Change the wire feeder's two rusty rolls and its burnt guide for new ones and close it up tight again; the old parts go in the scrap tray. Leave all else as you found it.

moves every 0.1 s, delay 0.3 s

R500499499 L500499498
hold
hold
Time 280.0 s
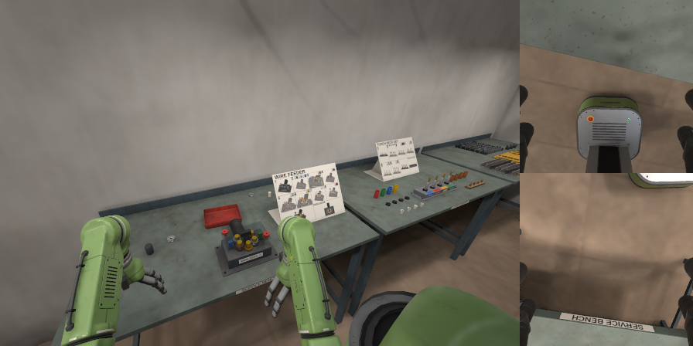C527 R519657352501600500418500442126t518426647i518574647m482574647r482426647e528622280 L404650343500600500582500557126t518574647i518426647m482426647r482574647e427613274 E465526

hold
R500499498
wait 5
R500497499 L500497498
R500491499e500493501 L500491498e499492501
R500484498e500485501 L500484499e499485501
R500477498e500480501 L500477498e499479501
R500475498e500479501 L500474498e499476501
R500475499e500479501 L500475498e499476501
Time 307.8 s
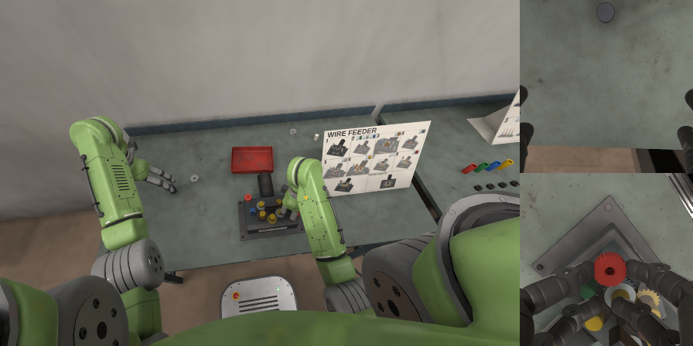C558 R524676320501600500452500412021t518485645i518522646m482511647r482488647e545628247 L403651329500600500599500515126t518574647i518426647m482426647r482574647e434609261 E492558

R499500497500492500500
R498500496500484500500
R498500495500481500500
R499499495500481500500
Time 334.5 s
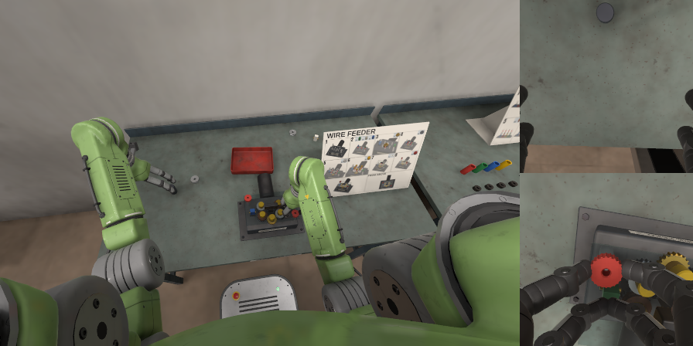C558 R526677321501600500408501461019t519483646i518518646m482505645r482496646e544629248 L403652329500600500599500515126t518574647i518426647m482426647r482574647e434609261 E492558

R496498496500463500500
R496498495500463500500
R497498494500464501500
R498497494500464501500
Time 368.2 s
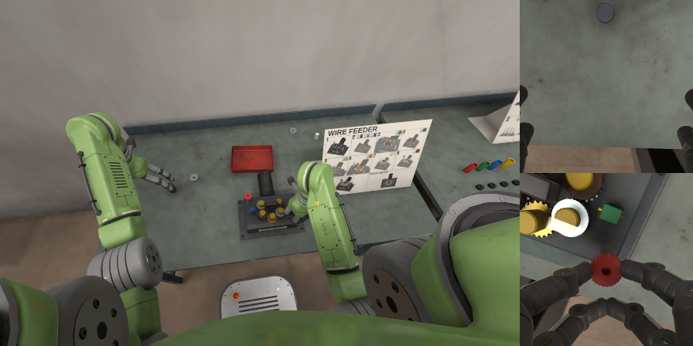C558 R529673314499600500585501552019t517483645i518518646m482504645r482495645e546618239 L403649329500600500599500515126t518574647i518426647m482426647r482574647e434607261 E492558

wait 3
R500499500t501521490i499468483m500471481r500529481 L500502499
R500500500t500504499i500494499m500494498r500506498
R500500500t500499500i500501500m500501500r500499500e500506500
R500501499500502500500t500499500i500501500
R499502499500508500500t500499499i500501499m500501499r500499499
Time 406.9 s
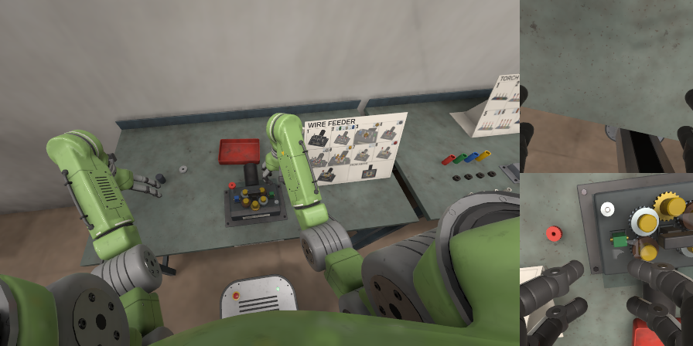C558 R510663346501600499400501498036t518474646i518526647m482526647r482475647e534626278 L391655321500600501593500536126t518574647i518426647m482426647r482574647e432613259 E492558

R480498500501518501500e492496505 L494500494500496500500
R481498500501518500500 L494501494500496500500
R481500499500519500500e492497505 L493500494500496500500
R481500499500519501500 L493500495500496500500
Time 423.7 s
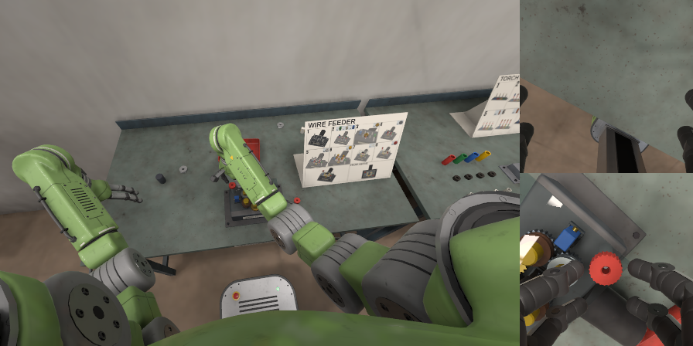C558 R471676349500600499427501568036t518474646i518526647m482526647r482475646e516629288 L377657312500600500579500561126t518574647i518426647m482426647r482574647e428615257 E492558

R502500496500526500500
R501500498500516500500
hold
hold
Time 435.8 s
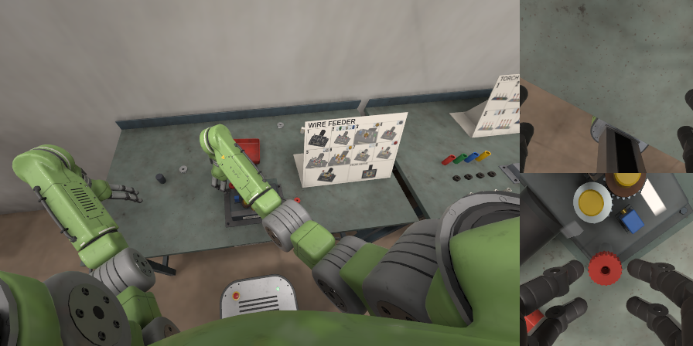C558 R465677348501600500445501416036t519474647i518526646m482525646r482474646e513624289 L377657312500600500579500561126t518574647i518426647m482426647r482574647e428615257 E492558

R506500502500537500500
R507499501500537500500
R507499500500537500500
R507499499501536500500
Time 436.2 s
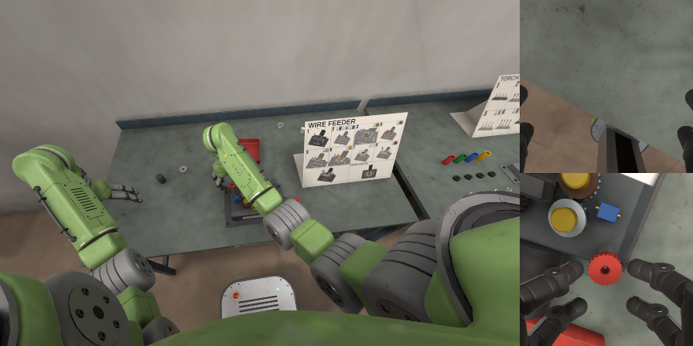C558 R466677350500600499409500458036t519474647i518526646m482525646r482474646e514625290 L377657312500600500579500561126t518574647i518426647m482426647r482574647e428615257 E492558

R506500498500536500500
R506500498500537500500
R506500498500537500500
R506499497500537500500
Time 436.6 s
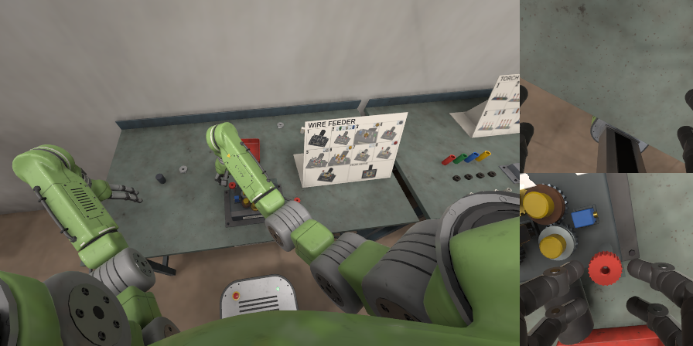C558 R469677350500600499401500512036t519474647i518526646m482525646r482474646e515627289 L377657312500600500579500561126t518574647i518426647m482426647r482574647e428615257 E492558

R506499496500537500500
R506499495500537500500
R505499494500537500500
R504500494500537500500
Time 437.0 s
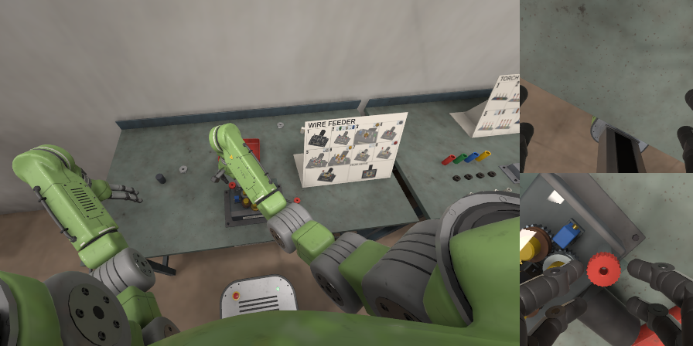C558 R471677349500600499422501563036t519474647i518526646m482525646r482474646e516629289 L377657312500600500579500561126t518574647i518426647m482426647r482574647e428615257 E492558

R503500494500532500500
R502499495500525500500
R501499496500516500500
R501499498500507500500
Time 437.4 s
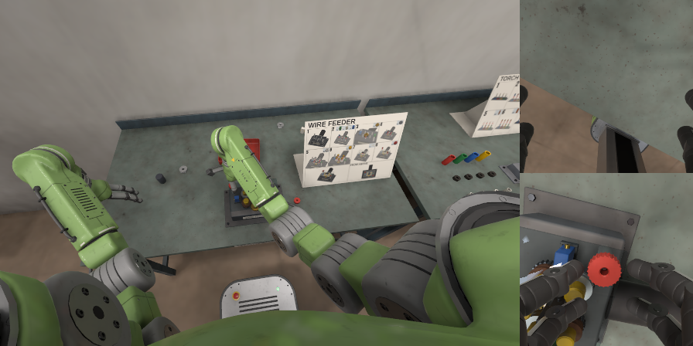C558 R472677347500600499467501594036t519474647i518526646m482525646r482474646e517631287 L377657312500600500579500561126t518574647i518426647m482426647r482574647e428615257 E492558

hold
hold
Rt500503500i500497500m500498500r500502500
R501499499t500505500i500495500m500496500r500504500
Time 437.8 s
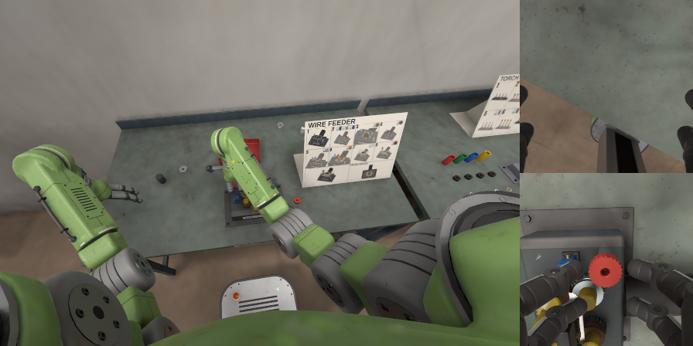C558 R472677346500600499487501599036t519474647i518526646m482525646r482474646e518632286 L377657312500600500579500561126t518574647i518426647m482426647r482574647e428615257 E492558

Rt500505500r500504500
Rt500505500i500495500m500496500r500504500
Rt500505500i500495500m500496500r500504500
Rt500501500i500495500m500496500r500504500
Ri500501500m500496500r500504500
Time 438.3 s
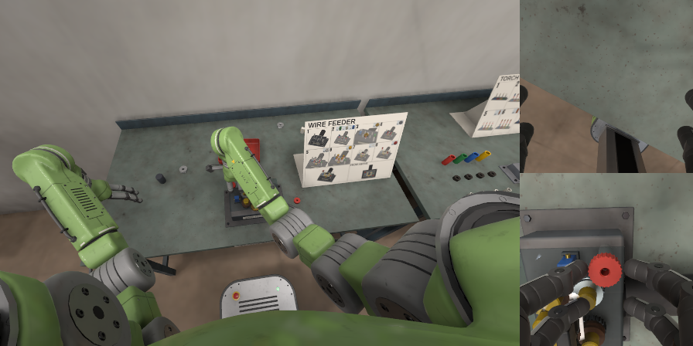C558 R472677346500600499486501599027t519478647i518522646m482522646r482477646e518632286 L377657312500600500579500561126t518574647i518426647m482426647r482574647e428615257 E492558

Ri500500499m500496500r500504500
Rm500496500r500504500
Rm500496500r500504500
Rm500496500r500504500
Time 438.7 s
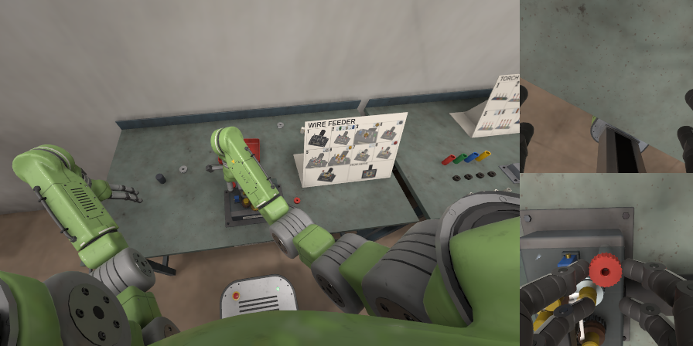C558 R472677346500600499486501599024t519480647i518520647m482518646r482482646e518632286 L377657312500600500579500561126t518574647i518426647m482426647r482574647e428615257 E492558

Ri500501500m500496500r500504500
Rm500496500r500504500
Rm500496500r500504500
Rm500496500r500504500
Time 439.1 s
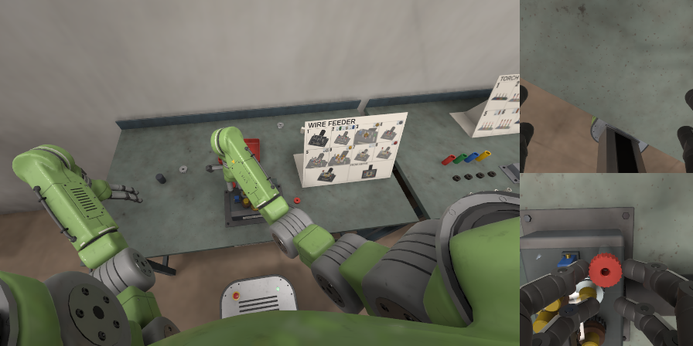C558 R472677346500600499486501599025t519480647i518520646m482513646r482487646e518632286 L377657312500600500579500561126t518574647i518426647m482426647r482574647e428615257 E492558

Rm500496500r500505500
Rm500496500r500505500
Rt500508497i500490497m500491496r500509496
Rt500523490i500470487m500473483r500527483
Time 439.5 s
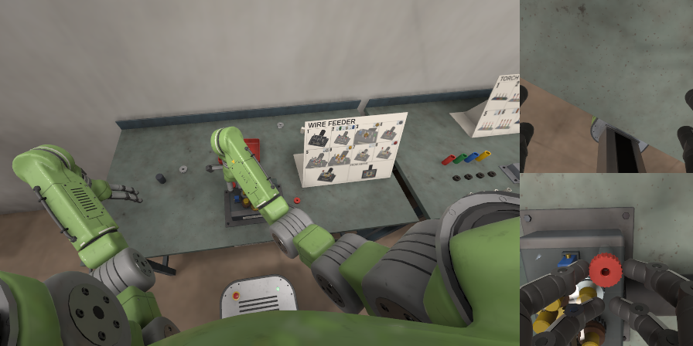C558 R472677346500600499486501599025t519480647i518521646m482509646r482491646e518632286 L377657312500600500579500561126t518574647i518426647m482426647r482574647e428615257 E492558

Rt500534481i500456473m500459467r500540467
Rt500536478i500454468m500457462r500542462
R501499500500499500500i500454468m500457463r500542463
R501498501500492500500r500542464
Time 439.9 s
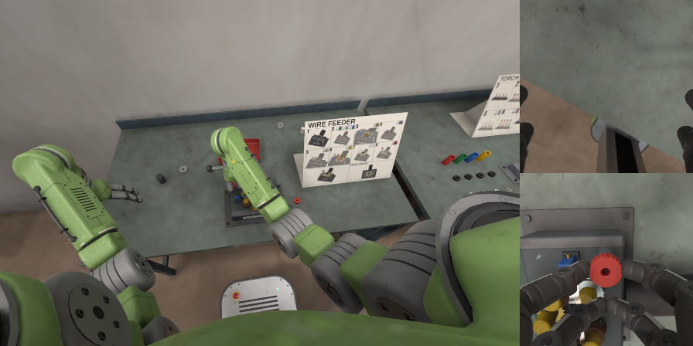C558 R472677346500600499486501599021t519482646i518518646m482506646r482495646e518632286 L377657312500600500579500561126t518574647i518426647m482426647r482574647e428615257 E492558

R501498502501484500500t500535479
R500499504501475501500t500532482i500456472m500460468r500540468
R499499505500467501500t499527486i500463479m500466476r500533476
R499498505500463500500t499530483i500460475m500462471r500537471
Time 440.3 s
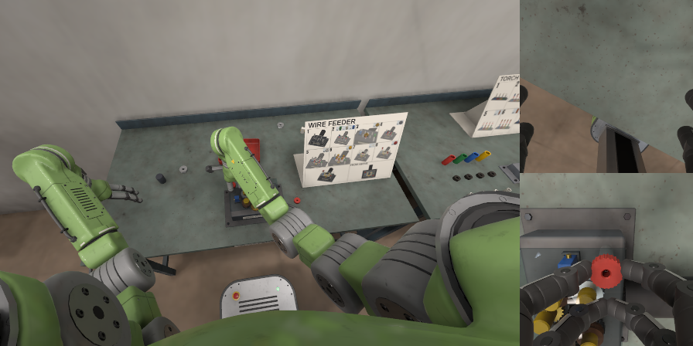C558 R472677346500600499481501598019t519483646i518518645m482505645r482496645e517631287 L377657312500600500579500561126t518574647i518426647m482426647r482574647e428615257 E492558

R498498505500463500500t499534480i500456470m500459466r500540466
R497498504500463500500t500535479i500454468m500457464r500542464
R497498504500463500500
R496498503500462500500
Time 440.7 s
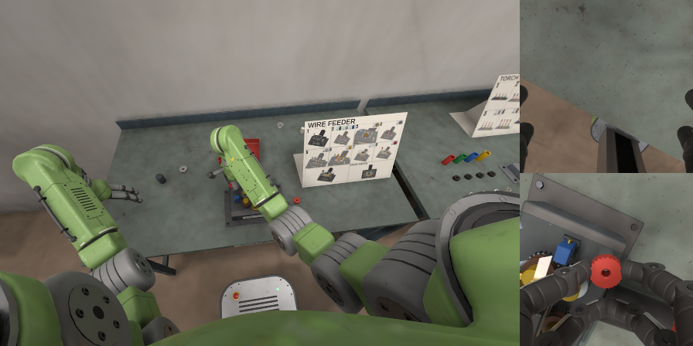C558 R471677348500600499440501580019t519483646i518518645m482505645r482496645e517630288 L377657312500600500579500561126t518574647i518426647m482426647r482574647e428615257 E492558

R495498503501462501500
R495498502501463501500
R495498501500463500500e497491502
R495498500500463500500
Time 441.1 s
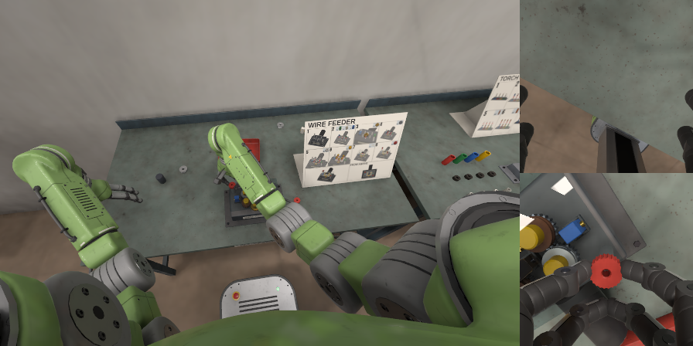C558 R470677349501600499407501536019t519483646i518518645m482505645r482496645e515628289 L377657312500600500579500561126t518574647i518426647m482426647r482574647e428615257 E492558

R495498500500463501500
R495498499500462501500
R495498498500462500500
R495498497501463500500
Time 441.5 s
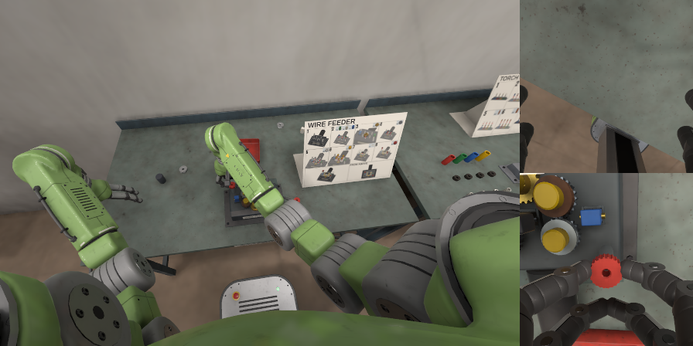C558 R468677350501600499402501481019t519483646i518518645m482505645r482496645e514625290 L377657312500600500579500561126t518574647i518426647m482426647r482574647e428615257 E492558

R496497497501463501500
R496497496500462501500
R496497495500462500500
R497497494500463500500
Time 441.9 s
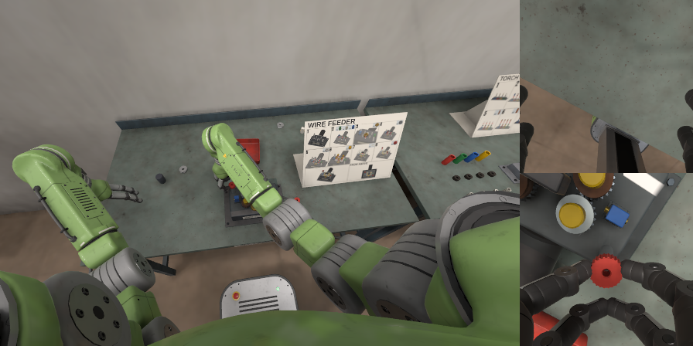C558 R466677349501600500427501432019t519483646i518518645m482505645r482496645e513624289 L377657312500600500579500561126t518574647i518426647m482426647r482574647e427615257 E492558

R497498494500463500500
R497498494500462500500
R498498493500462500500
R499498493500462501500
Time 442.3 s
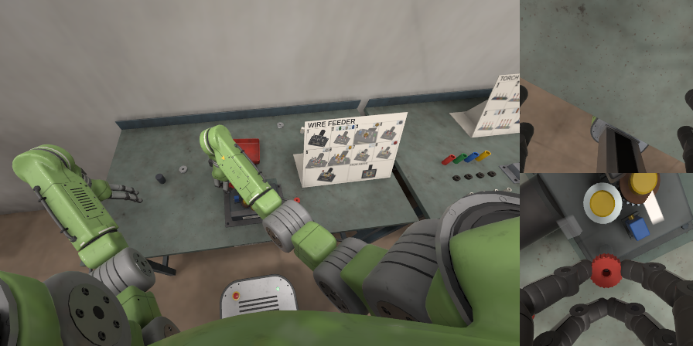C558 R464677347501600500474500404019t519483646i518518645m482505645r482496645e513623288 L377657312500600500579500561126t518574647i518426647m482426647r482574647e427615257 E492558

R500498494500462501500
R501498494500462500500
R502498493500463500500
R503498494500463500500
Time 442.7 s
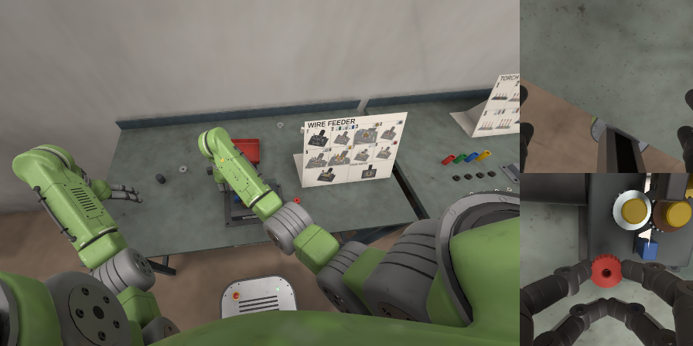C558 R464677345501600500529500404019t519483645i518518645m482505645r482496645e513622286 L377657312500600500579500561126t518574647i518426647m482426647r482574647e427615257 E492558

R504498494500462500500
R504498495500462500500t499534480i501453467
R505498496500462500500i501454467
R505498496500462501500i501453467
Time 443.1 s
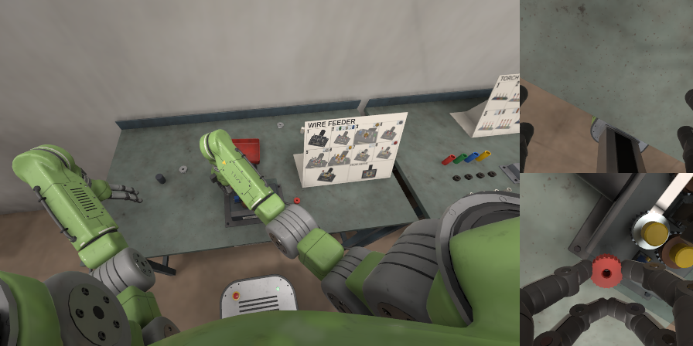C558 R465677343500600501575500434018t519484645i518518645m482505645r482496645e515621284 L377657312500600500579500561126t518574647i518426647m482426647r482574647e428615257 E492558

R506498497500463500500i501454467
R506498498500463500500i501453467
R507498499500462500500i501454467
R507498499500462500500i501454467
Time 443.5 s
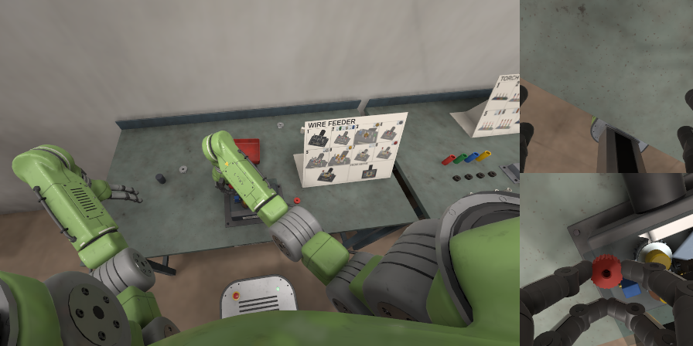C558 R467677342500600501599500484018t519483645i518518645m482505645r482496645e517620283 L377657312500600500579500561126t518574647i518426647m482426647r482574647e428615257 E492558

R507498500500463500500i501454467
R507498500500463500500i501454467
R506498501500464500500i501454467
R505498501500471500500i501454467
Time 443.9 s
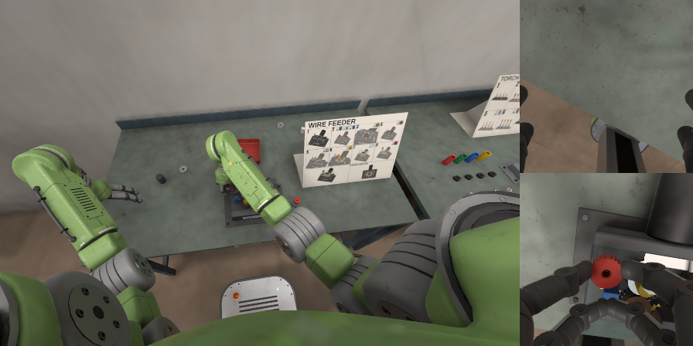C558 R470677342499600501592500539018t519483646i518518645m482505645r482496645e519619282 L377658312500600500579500561126t518574647i518426647m482426647r482574647e428615257 E492558

R504498501500479500500i501454467e500492502
R504498500500489500500i501454467
R503498499i501454467
Ri501454467
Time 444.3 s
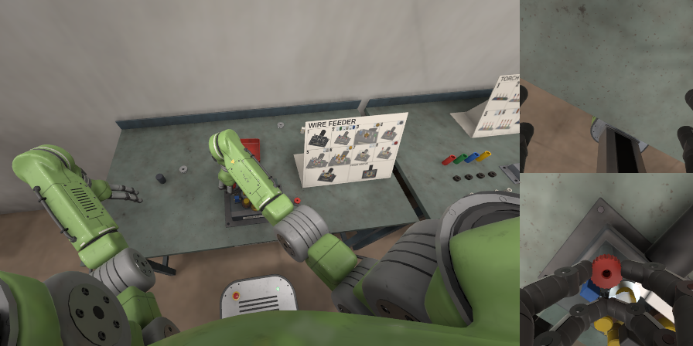C558 R471677343499600500561500579018t519483646i518518645m482505645r482496645e520617282 L377658312500600500579500561126t518574647i518426647m482426647r482574647e428615256 E492558

Ri501454467
Ri501454467
Ri501454467
Ri501454467
Ri501454467
Ri501454467
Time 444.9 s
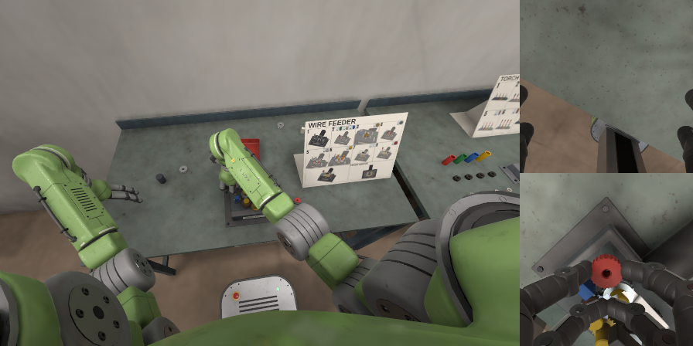C558 R472677343500600500553500585018t519483646i518518645m482505645r482496645e520615282 L378658312500600500579500561126t518574647i518426647m482426647r482574647e428615257 E492558

Ri501454467
R502499499500500500500i501454467
Ri501454467
Ri501454467
Ri501454467
Rt500530484i501458474m500462471r500537471
Rt500513495i501480492m500482490r500518490
Rt500499500i500500501m500500501r500500501
Rt500499500i500501500m500501500r500499500
Rt500499500i500501500m500501500r500499500
Rt500499499i500501499m500501499r500499499
Rt500497499i500504499m500504499r500496499
Rt500490500i500510500m500515500r500485500
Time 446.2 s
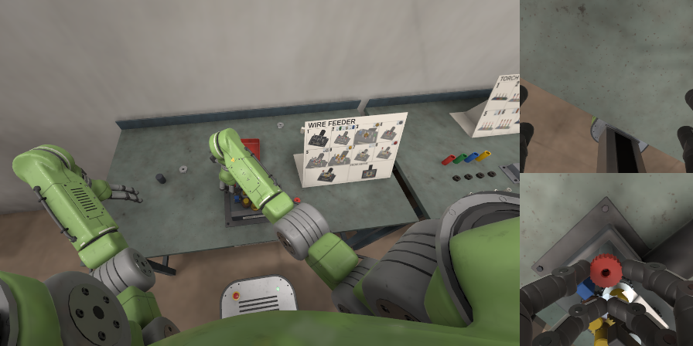C558 R471676344500600500553500585024t519480646i518520646m482507646r482493646e519615283 L377657312500600500579500561126t518574647i518426647m482426647r482574647e428615257 E492558

Rt500491501m500516501r500483501
Rt500496501i500504501m500513501
Rt500502501i500499501m500507501r500493501
Ri500497500
R501500499500501500500r500498500
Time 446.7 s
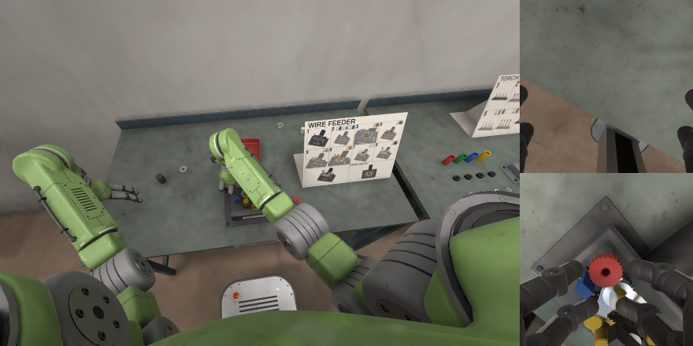C558 R471677343500600500553500585040t519472646i518528646m482519646r482482646e519615283 L377657312500600500579500561126t518574647i518426647m482426647r482574647e428615257 E492558

R501499498500507500500
R500499497501514501500i500499500r500499500
R498499496501523501500
R497500495500532500500
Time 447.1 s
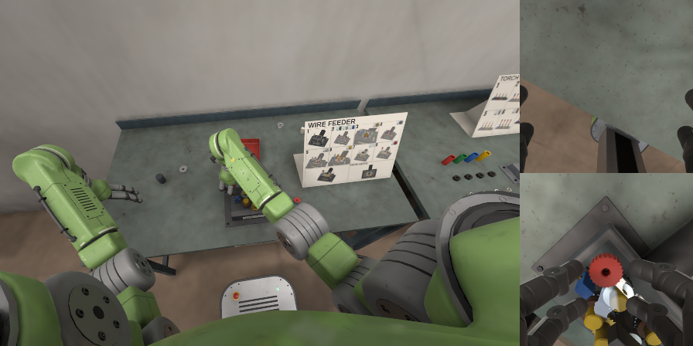C558 R471677343500600500553500585037t519474647i518527646m482525647r482475646e519615283 L377657312500600500579500561126t518574647i518426647m482426647r482574647e428615257 E492558

R496500496500536500500
R496500497500537500500
R496500497500537500500
R496499497500537500500
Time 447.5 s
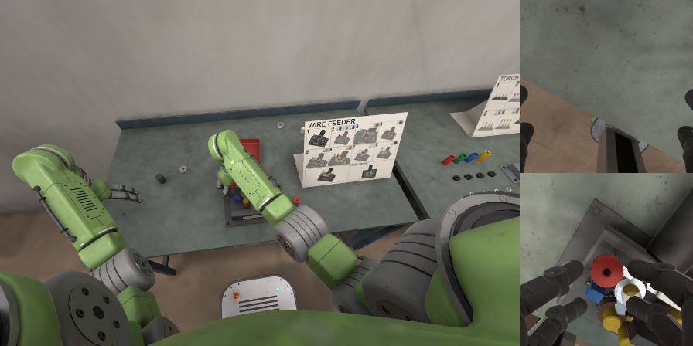C558 R470677342499600500578500562036t519474647i518526646m482525647r482474646e519617282 L377657312500600500579500561126t518574647i518426647m482426647r482574647e428615257 E492558

R496499498500537500500
R496499499500537500500
R495499501500537500500
R495499502500537501500
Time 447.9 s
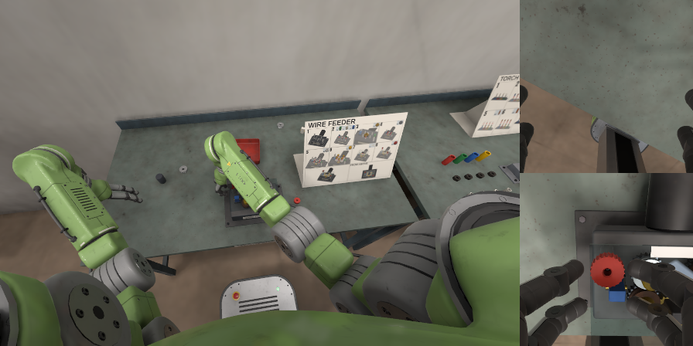C558 R468677342500600501599500512036t519474647i518526646m482525647r482474646e518619282 L377657312500600500579500561126t518574647i518426647m482426647r482574647e428615257 E492558

R496500502500537501500
R497499502500537500500
R497499503500537500500
R497500504501537500500
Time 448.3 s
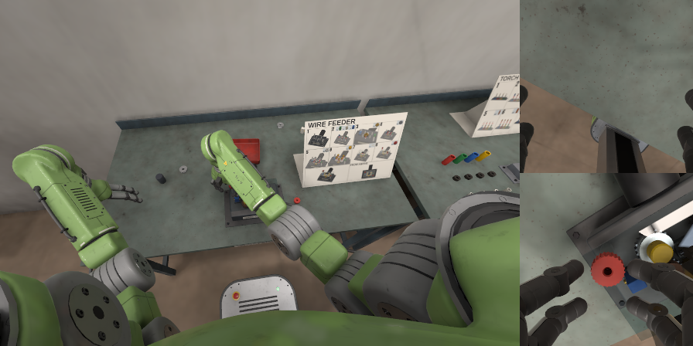C558 R466677342500600500590500457036t519474647i518526646m482525647r482474646e516620284 L377657312500600500579500561126t518574647i518426647m482426647r482574647e428615257 E492558

R498500504500537500500
R499499504500536500500
R500498505500536500500
R501498505500537500500
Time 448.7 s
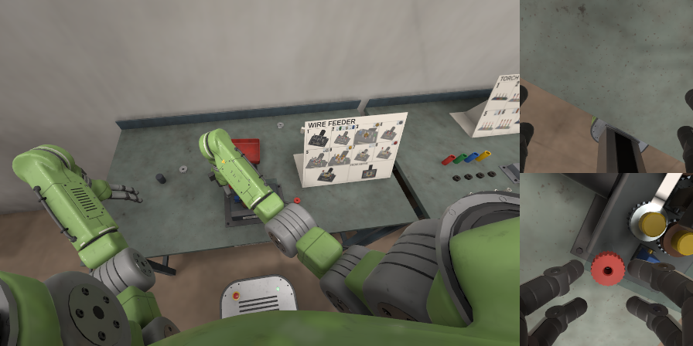C558 R464677344500600501554500416036t519474647i518526646m482525647r482474646e514622285 L377657312500600500579500561126t518574647i518426647m482426647r482574647e428615257 E492558

R502498505500537500500
R502499505500537500500
R503500504501537500500
R503499504501537500500
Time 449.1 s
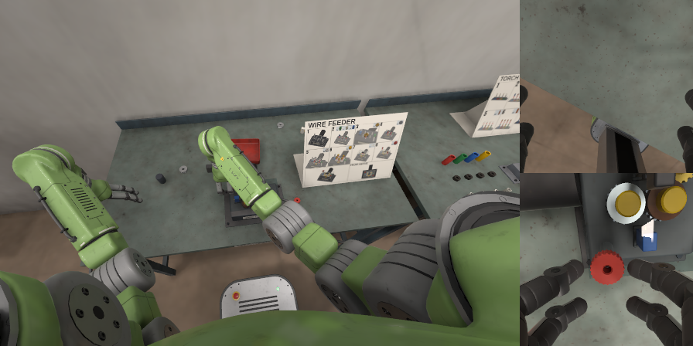C558 R464677346501600500501500400036t519474647i518526646m482525647r482474646e513622288 L377657312500600500579500561126t518574647i518426647m482426647r482574647e428615257 E492558

R504499503500537500500
R504500503500537500500
R505500503500537500500
R506500502500537501500
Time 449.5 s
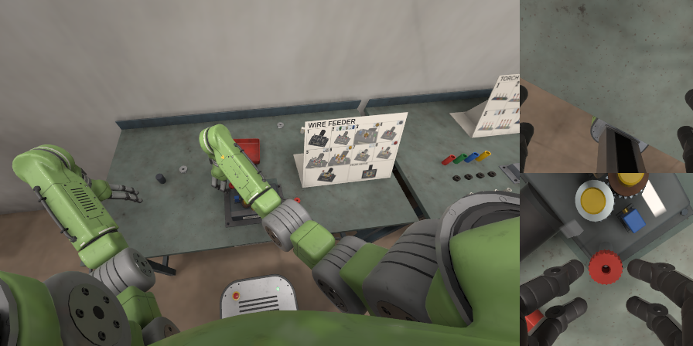C558 R464677348501600500448501415036t519474647i518526646m482525647r482474646e513623289 L377657312500600500579500561126t518574647i518426647m482426647r482574647e428615257 E492558

R507500501500537500500
R508499501500537500500
R507499500500537500500
R507499499500537500500
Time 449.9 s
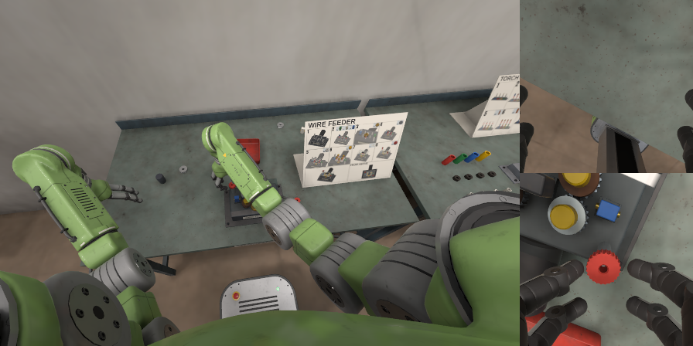C558 R466677350501600499411500455036t519474647i518526646m482525647r482474646e513625290 L377657312500600500579500561126t518574647i518426647m482426647r482574647e428615257 E492558

R507499498500537500500
R507499498500536500500
R506500497500536500500
R506500496500537500500
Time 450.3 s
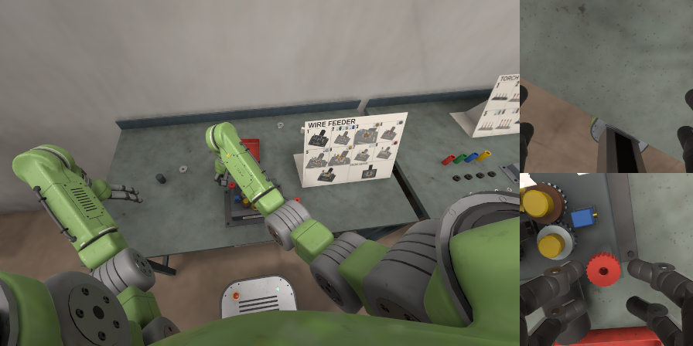C558 R468677350500600499400501510036t519474647i518526646m482525647r482474646e515627290 L377657312500600500579500561126t518574647i518426647m482426647r482574647e428615257 E492558

R506499496500537500500
R506499495500537500500
R505499494500537500500
R503499494500536500500
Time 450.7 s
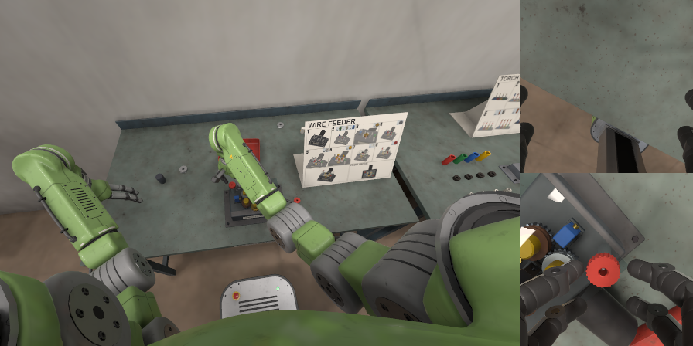C558 R471677349500600499421501561036t519474647i518526646m482525647r482474646e516629288 L377657312500600500579500561126t518574647i518426647m482426647r482574647e428615257 E492558

R502499495500530500500
R502499496500523500500
R502500497500513500500
R501499498500505500500
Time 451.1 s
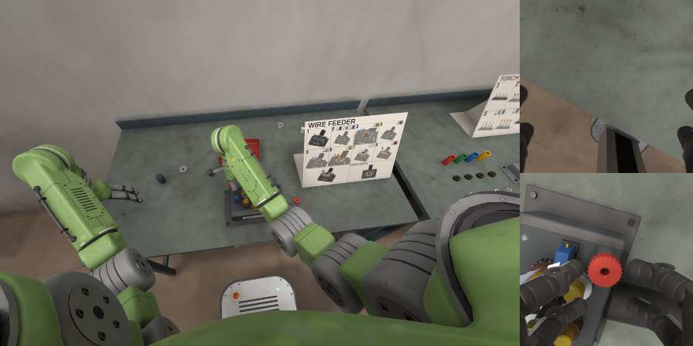C558 R472677347499600499464501593036t519474647i518526646m482525647r482474646e517631287 L377657312500600500579500561126t518574647i518426647m482426647r482574647e428615257 E492558

R501499499
hold
Rt500503499i500499500m500498500r500501500
Rt500506499i500496500m500495500r500505500
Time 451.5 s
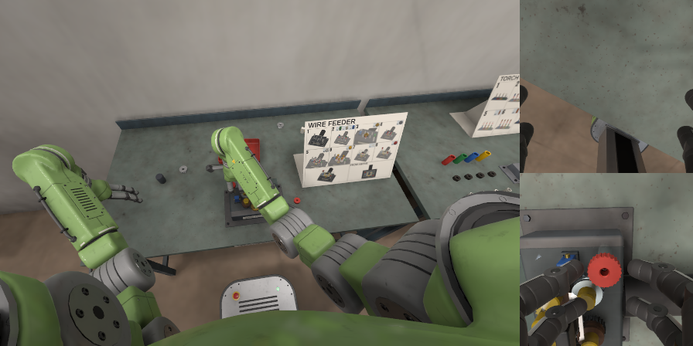C558 R472677346499600499486501599036t519474647i518526646m482525647r482474646e518631286 L377657312500600500579500561126t518574647i518426647m482426647r482574647e428615257 E492558

hold
R502499498t500504500i500496500m500495500r500504500
Rt500499500i500496500m500495500r500504500
Ri500496500m500495500r500504500
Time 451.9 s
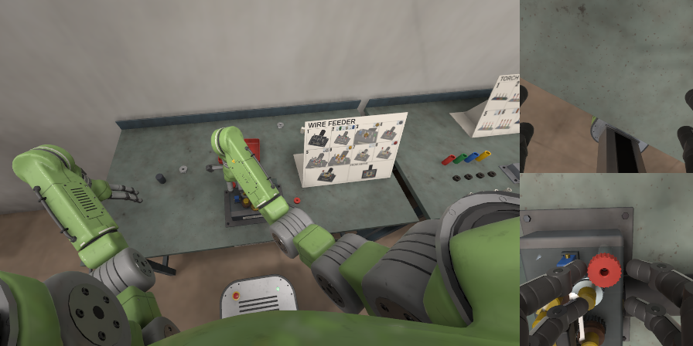C558 R472677346499600499486501599030t519478646i518524646m482523647r482477646e518631286 L377657312500600500579500561126t518574647i518426647m482426647r482574647e428615257 E492558

Ri500496500m500495500r500504500
Ri500501500m500495500r500504500
Rm500495500r500504500
Rt500499500m500495500r500504500
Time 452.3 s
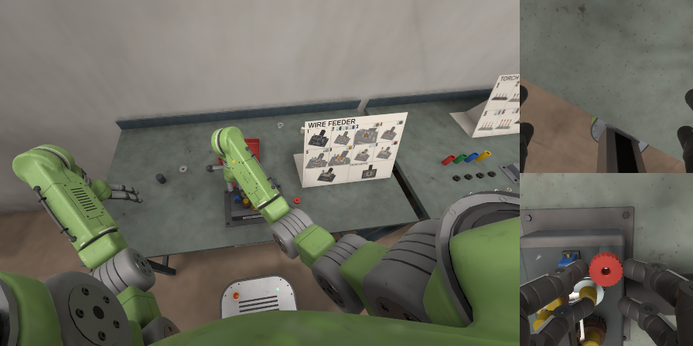C558 R472677346499600499486501599026t519478646i518520646m482517647r482482646e518632286 L377657312500600500579500561126t518574647i518426647m482426647r482574647e428615257 E492558

Rm500495500r500505500
Rm500495500r500505500
Rm500495500r500505500
Rm500495500r500505500
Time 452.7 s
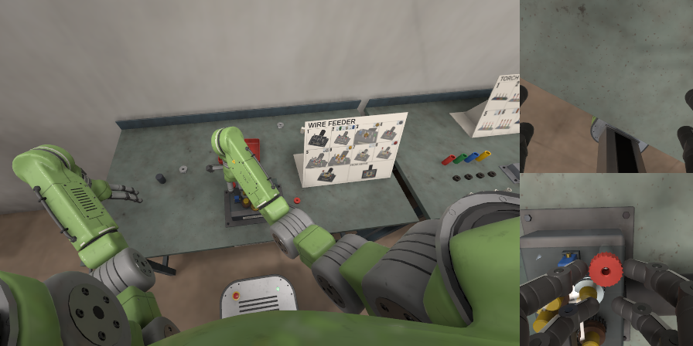C558 R472677346499600499486501599028t519477646i518521646m482511647r482486646e518632286 L377657312500600500579500561126t518574647i518426647m482426647r482574647e428615257 E492558

Rr500505500
Rr500505500
Rt500511497i500483494m500483491r500516492
Rt499500500i500499500m500498499r500502499
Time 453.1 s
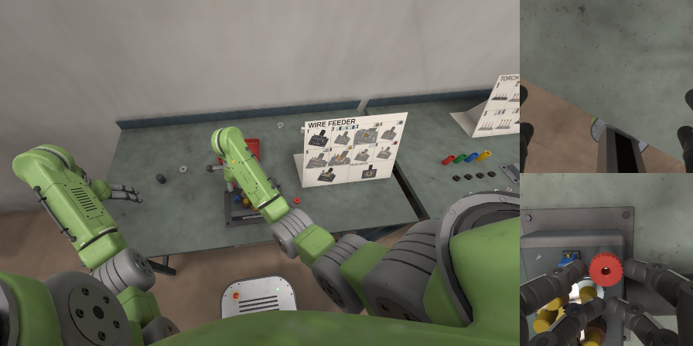C558 R472677346499600499486501599029t519477646i518521646m482506647r482491647e518632286 L377657312500600500579500561126t518574647i518426647m482426647r482574647e428615257 E492558

Rt500500501i500502501r500502500
R501499499t500512496i500481493m500479489r500521489
Rt500527487i500462479m500462472r500539472
Rt500534480i500453467m500453458r500547459
hold
